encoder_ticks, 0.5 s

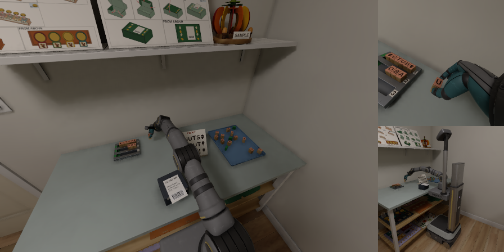R joints -6 65 -4 39 31 39 -3, 726 140 85, 1 42 -91, 100 -1 0, 10, tips 13 25 104, 12 57 105, 5 37 52. Torso joints 471. Base. Camera 21 128 676, 74 -28 -62, -36 -93 0
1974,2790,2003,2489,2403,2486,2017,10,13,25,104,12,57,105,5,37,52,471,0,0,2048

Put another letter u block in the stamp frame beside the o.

1973,2790,2002,2488,2403,2486,2019,0,14,33,102,14,48,103,5,37,52,471,1,53,2048
